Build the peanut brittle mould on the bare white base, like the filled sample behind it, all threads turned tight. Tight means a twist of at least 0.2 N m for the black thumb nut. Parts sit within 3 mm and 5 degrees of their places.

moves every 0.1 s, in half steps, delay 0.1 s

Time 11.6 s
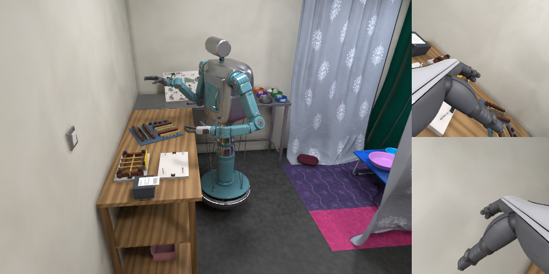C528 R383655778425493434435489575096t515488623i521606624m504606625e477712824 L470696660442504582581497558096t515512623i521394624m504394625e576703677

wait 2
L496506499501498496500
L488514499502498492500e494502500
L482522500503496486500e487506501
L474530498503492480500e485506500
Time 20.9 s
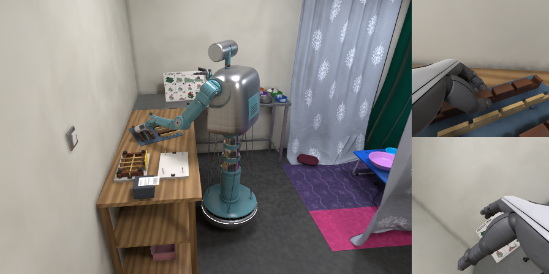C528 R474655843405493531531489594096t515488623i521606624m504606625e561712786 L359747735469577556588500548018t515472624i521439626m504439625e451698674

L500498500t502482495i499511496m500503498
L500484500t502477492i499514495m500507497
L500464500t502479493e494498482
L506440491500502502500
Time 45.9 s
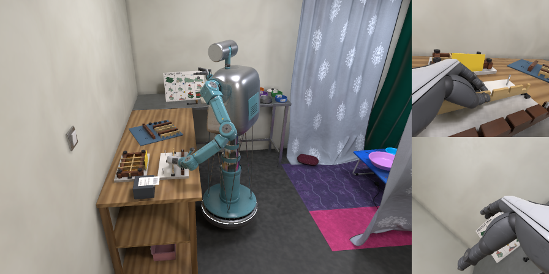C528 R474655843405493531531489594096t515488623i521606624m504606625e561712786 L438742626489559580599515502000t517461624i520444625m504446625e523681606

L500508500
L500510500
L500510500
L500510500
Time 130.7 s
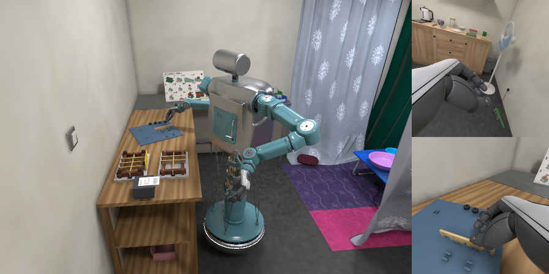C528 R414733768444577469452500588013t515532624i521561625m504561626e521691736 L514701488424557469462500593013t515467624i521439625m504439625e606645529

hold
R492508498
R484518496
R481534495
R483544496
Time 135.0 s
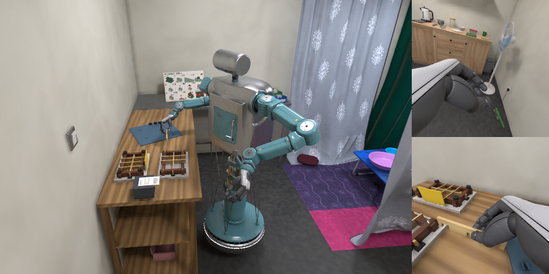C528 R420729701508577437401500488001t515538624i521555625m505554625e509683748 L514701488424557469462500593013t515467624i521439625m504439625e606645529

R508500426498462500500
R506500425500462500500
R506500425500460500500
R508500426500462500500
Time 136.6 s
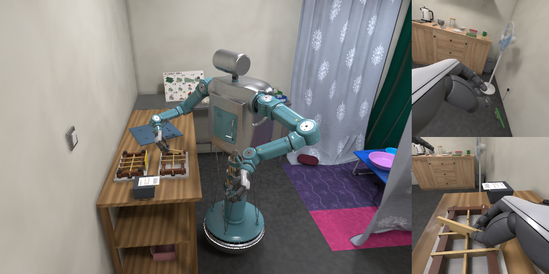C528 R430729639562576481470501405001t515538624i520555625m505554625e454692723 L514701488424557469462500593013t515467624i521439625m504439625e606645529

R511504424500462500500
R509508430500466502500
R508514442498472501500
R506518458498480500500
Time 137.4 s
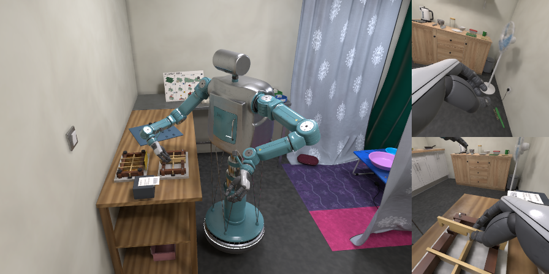C528 R433734618565576505507500400001t515538624i520555625m505554625e443694693 L514701488424557469462500593013t515467624i521439625m504439625e606645529

hold
hold
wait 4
R500500502500498500500
R501504502498498501500
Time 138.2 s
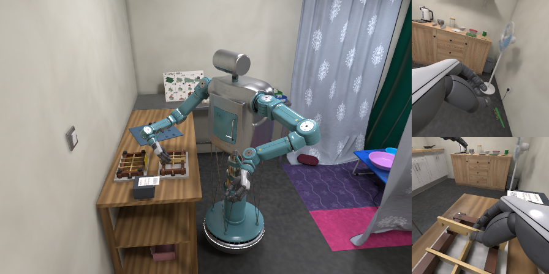C528 R433734618564576504507500400001t515538624i520555625m505554625e444695694 L514701488424557469462500593013t515467624i521439625m504439625e606645529

R502506500495498503500
R502506499493498504500
R500506498493496504500
R502506500493496502500t500512495i500492497
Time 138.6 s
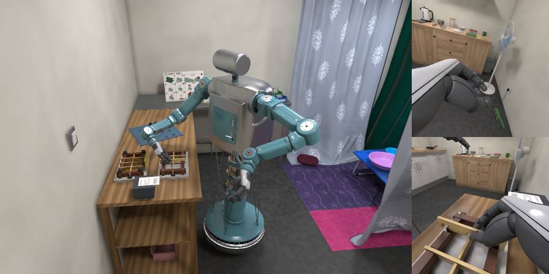C528 R433735618563578503508497400001t515538624i520555625m505554625e444695694 L514701488424557469462500593013t515467624i521439625m504439625e606645529

R502508500
R500510500
R500510500
R500510500
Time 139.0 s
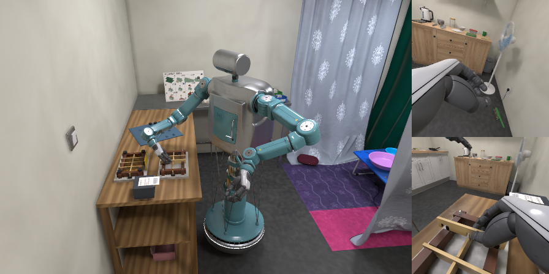C528 R433737618562578502510494401001t515538623i521555625m505554625e445696694 L514701488424557469462500593013t515467624i521439625m504439625e606645529

R500510500
R500510500
R500510500
R500512500
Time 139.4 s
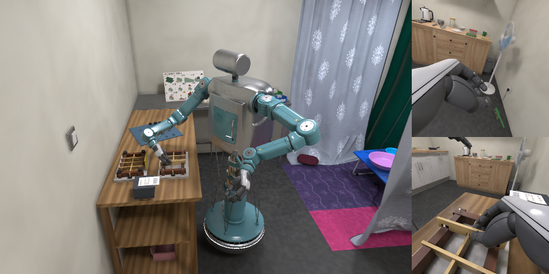C528 R433739618562578502510494401001t515538623i521555625m505554625e445696693 L514701488424557469462500593013t515467624i521439625m504439625e606645529

R500512500
R500510500500500502500
R500508500
R500510500
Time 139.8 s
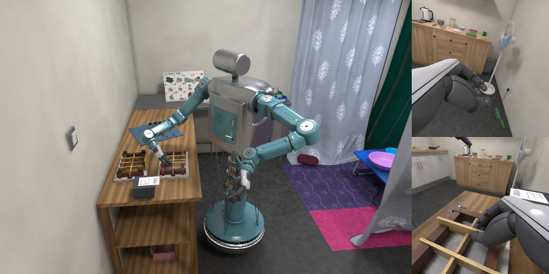C528 R433741618561579501510494401001t515538623i521555625m505554625e445696693 L514701488424557469462500593013t515467624i521439625m504439625e606645529

R500510500
R500512500
R500512502
R502512500
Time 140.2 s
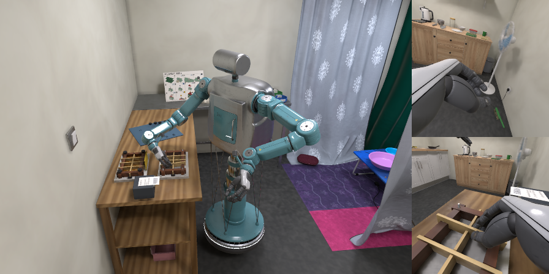C528 R433743618561579501510494401001t515538623i521555625m505554625e446697692 L514701488424557469462500593013t515467624i521439625m504439625e606645529

R502498500
hold
hold
hold
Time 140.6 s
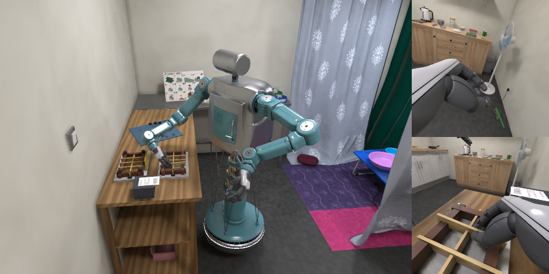C528 R433743618561579502510494401001t515538623i521555625m505554625e446697692 L514701488424557469462500593013t515467624i521439625m504439625e606645529

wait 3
R502496500499500504500
R502494500499500506500
R502492500500500508500
R502492500500500508500
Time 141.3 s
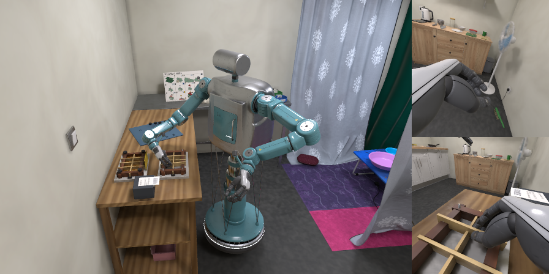C528 R433743618560580501510494401001t515538623i521555625m505554625e446697693 L514701488424557469462500593013t515467624i521439625m504439625e606645529

R502492500500500508500
R500492500499500506500
R500492500499500504500
R500492500
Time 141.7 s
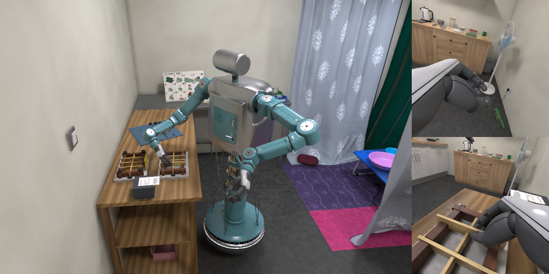C528 R433741618555584501510494401001t515538623i521555625m505554625e446697696 L514701488424557469462500593013t515467624i521439625m504439625e606645529

hold
hold
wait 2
R499498498499502498500
R499498498497502497500
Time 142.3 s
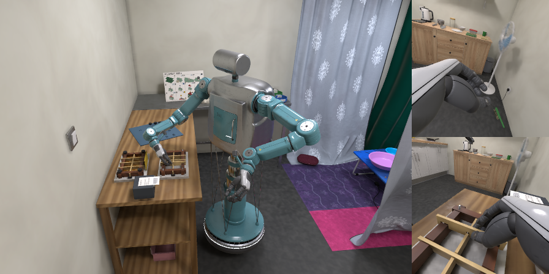C528 R433740618555584501510494401001t515538623i521555625m505554625e446697696 L514701488424557469462500593013t515467624i521439625m504439625e606645529

hold
hold
hold
R502502500
R502506500498500500500
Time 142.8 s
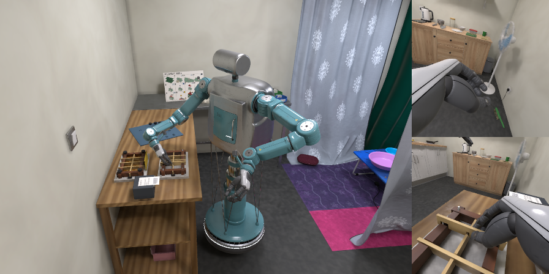C528 R433740618556583499509493401001t515538623i521555625m505554625e446697696 L514701488424557469462500593013t515467624i521439625m504439625e606645529

R500508500
R500508500498500500500
R500506502
Rt500511496m500494496
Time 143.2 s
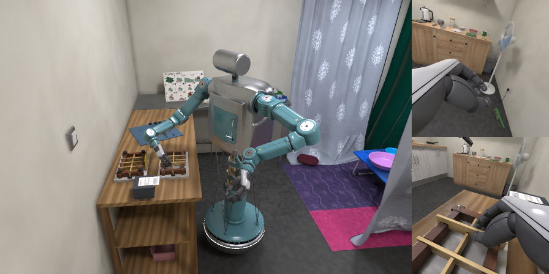C528 R433741618556583498509492401001t515538623i521555625m505554625e447697696 L514701488424557469462500593013t515467624i521439625m504439625e606645529

hold
R500502500
R500502498
R499502496
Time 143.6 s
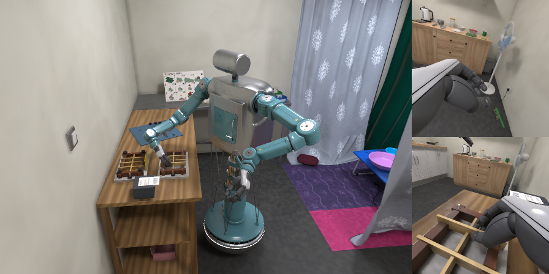C528 R433742618556583498509491401001t515538623i521555625m505554624e447697696 L514701488424557469462500593013t515467624i521439625m504439625e606645529

R499502498
R500504498
R500504500
hold
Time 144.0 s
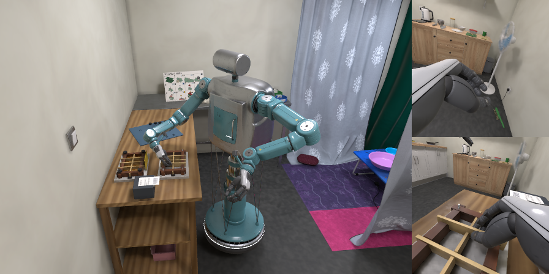C528 R433742618556583498510491401001t516538623i521555625m505554624e447697695 L514701488424557469462500593013t515467624i521439625m504439625e606645529

R500506502
R500508502
R500510500
R500508498
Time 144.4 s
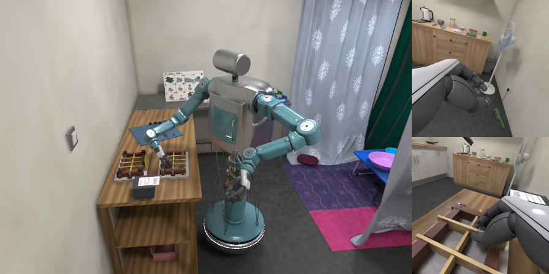C528 R433743618556583498509491401001t516538623i521554625m505554624e447698696 L514701488424557469462500593013t515467624i521439625m504439625e606645529

R500508500t499512496m500495498
R500508500
hold
hold
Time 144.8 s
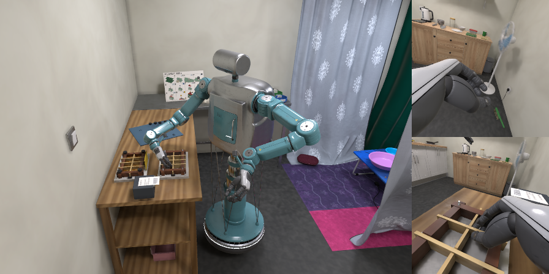C528 R433745618556583498509491401001t515538623i521554625m504554624e447698695 L514701488424557469462500593013t515467624i521439625m504439625e606645529

hold
Rt500506498i500496499m500497499
R500502500t501500500i500499500m500499500
Rt500499500i500501500m500501500
Rt500498500i500502500m500502500
Rt499498500i500502500m500503500
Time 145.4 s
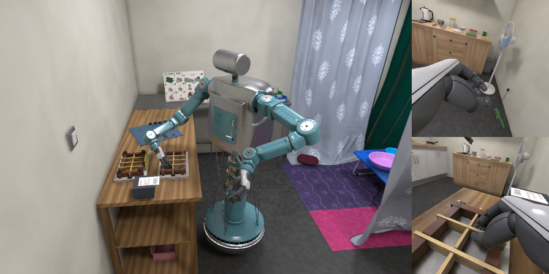C528 R433745618556583498509491401003t516537624i521555626m504555625e447698695 L514701488424557469462500593013t515467624i521439625m504439625e606645529

R500498500t499498500i500503500m500503500
R500488500
R500476500t500499500i500503500m500503500
R500464500t500499500m500503500
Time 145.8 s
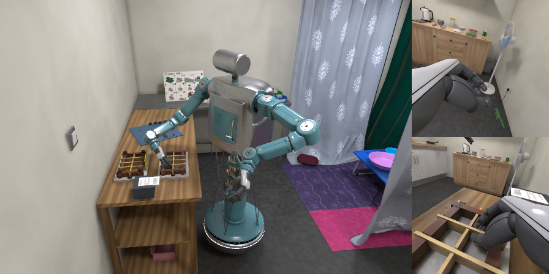C528 R433744618556583498510491401008t515535624i521558625m504558625e447698695 L514701488424557469462500593013t515467624i521439625m504439625e606645529

R500458500t500499501i500502500
R500464500t500498501
R500474500
R500486500
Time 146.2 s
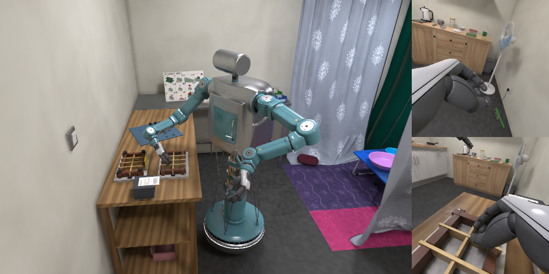C528 R433737618555583498510491401012t515533624i521561625m504561625e446696697 L514701488424557469462500593013t515467624i521439625m504439625e606645529

hold
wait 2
Rt500499500i500503500m500501500
Rt500489502i501513503m500508502
Rt500474502i502526502m500522503
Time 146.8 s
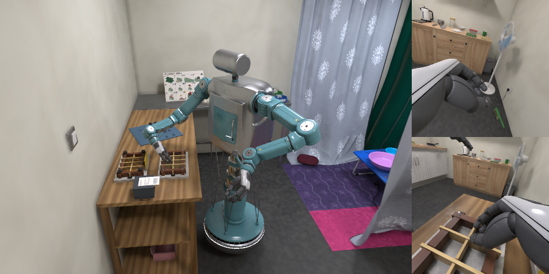C528 R433735618556583498509491401013t515533625i521561625m504561625e446696697 L514701488424557469462500593013t515467624i521439625m504439625e606645529

Rt500462500i502537500m501536502
Rt501465497i502530497m502537499
Ri501520496m502526497
Rt500489497i501508497
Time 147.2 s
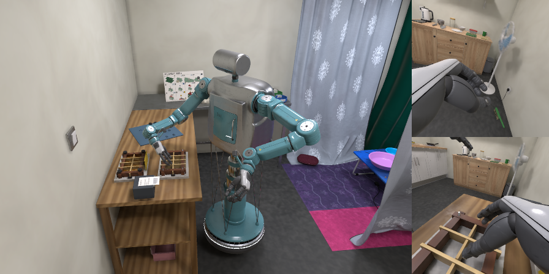C528 R433735618556583498509491401082t515498626i523598627m505594628e446696697 L514701488424557469462500593013t515467624i521439625m504439625e606645529

hold
hold
R496500517500506502500t500506501i500498499m500494500
R488500538499514504500t500511501i500492499m500488500
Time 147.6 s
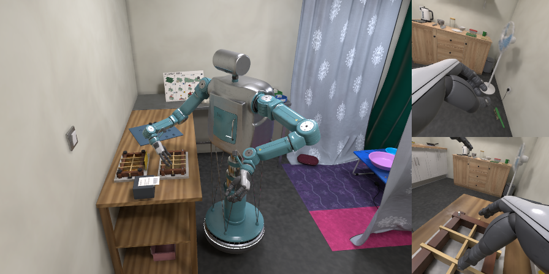C528 R433735618556583498509491401096t515488623i524601626m506606625e446696697 L514701488424557469462500593013t515467624i521439625m504439625e606645529

R482500565501526504500t500513501i500491500m500488500
R479500583502534507500t500513500i500490499m500488500
R475500599502540509500t500512500i500488500m500488500
R473500607504542509500t500513500i500488500m500488500
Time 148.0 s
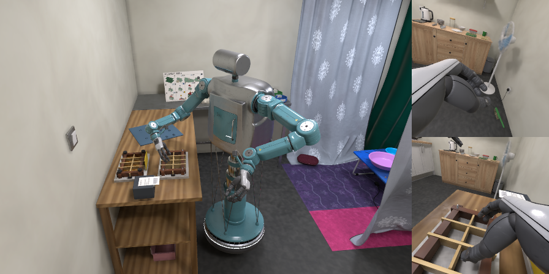C528 R430735629552585490493492401077t515501624i524592625m506593625e450695712 L514701488424557469462500593013t515467624i521439625m504439625e606645529

R470500612504544509500t500513500i500487500m500488500
R470502612504544509500t500512500i500488500m500488500
R472502611506544508500t500499500i500499500m500499500
R472502611508544508500t500504500i500498500m500498500
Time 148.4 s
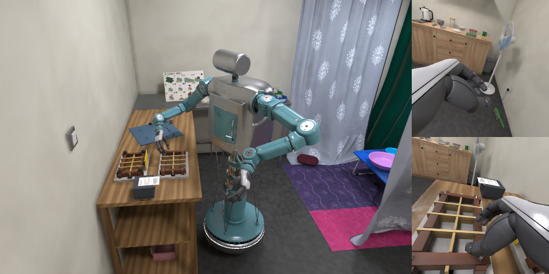C528 R424735649542588478467492406050t515514624i524579625m506581625e461688735 L514701488424557469462500593013t515467624i521439625m504439625e606645529

R472502611508544508500t500501500i500498500m500497500
R472504611509546506500t500504500
R472504611509546506500t500504500i500497500m500495500
R472502611511544507500t500505500i500498500m500499500
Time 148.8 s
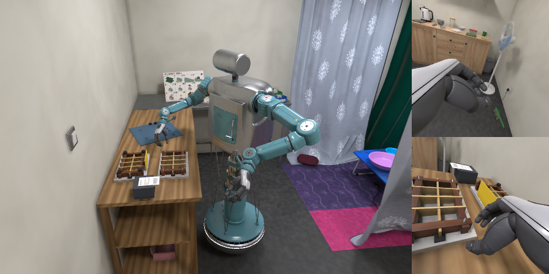C528 R417735674526592471436494423041t515518624i524574625m506575625e476681748 L514701488424557469462500593013t515467624i521439625m504439625e606645529

R472502611511544505500t500501500i500499500m500499500
R471502608512546503500t500503500i500498500m500498500
R471504608512546503500t500499500i500501500m500499500
R471504608512546503500i500501500
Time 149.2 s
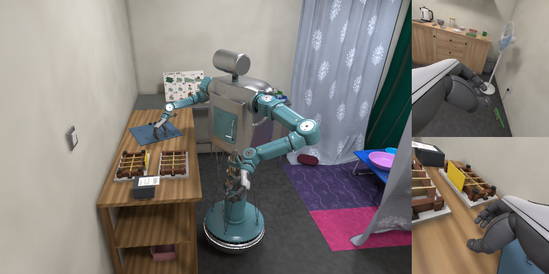C528 R410736697513595471415496447036t515521625i524572625m506573625e488679752 L514701488424557469462500593013t515467624i521439625m504439625e606645529

R471502608512546503500t500499500i500501500
R471502608512546503500
R471502608512544501500
R469502608513544499500
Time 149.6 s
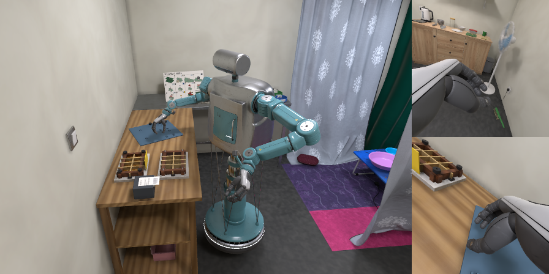C528 R404736719503597476403497477036t515521625i524573625m506572625e495678753 L514701488424557469462500593013t515467624i521439625m504439625e606645529

R469502606511546499500
R469502606511546499500
R469500606511546497500
R467500607511546497500
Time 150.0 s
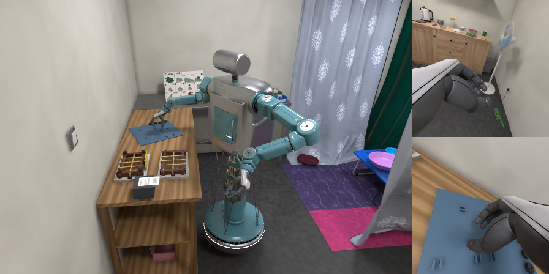C528 R397736742497598483400498510036t515521625i524573625m506572625e494679753 L514701488424557469462500593013t515467624i521439625m504439625e606645529

R467502607511546497500
R467502607512546495500
R466500605512544495500
R466500603510544492500
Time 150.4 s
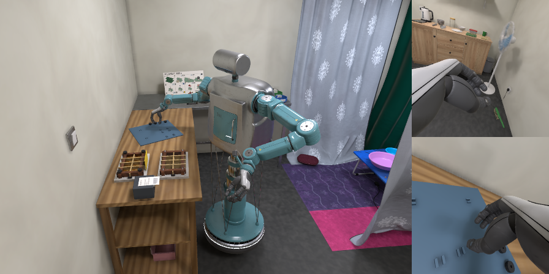C528 R391737765496600491409500541036t515521625i524573625m506572625e487680751 L514701488424557469462500593013t515467624i521439625m504439625e606645529

R470502594510540492500
R473502582508536494500
R479500561507526496500
R486498540505516497500
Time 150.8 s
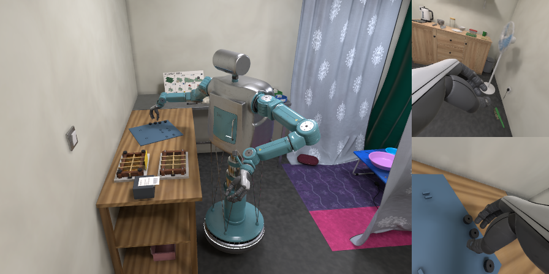C528 R385737785499600498424501566036t515521625i524573625m506572625e473678750 L514701488424557469462500593013t515467624i521439625m504439625e606645529

R493500519502508499500
hold
R498500500
hold
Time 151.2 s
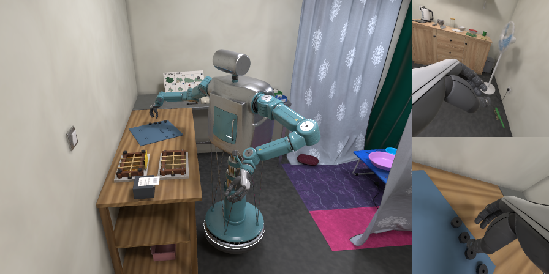C528 R383737790500600499430501571036t515521625i524573625m506572625e468676749 L514701488424557469462500593013t515467624i521439625m504439625e606645529

hold
hold
R500516500
R502534500502500500500
R502550500
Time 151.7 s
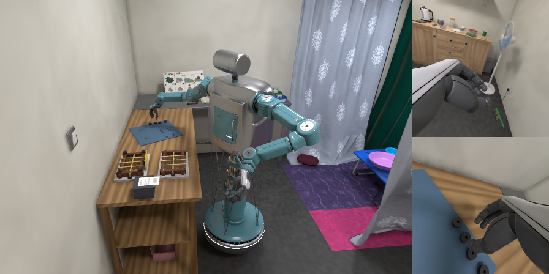C528 R383739790500600500430501571036t515521625i524573625m506572625e468676748 L514701488424557469462500593013t515467624i521439625m504439625e606645529

R500554498
R500546500
R500532500
R500516500
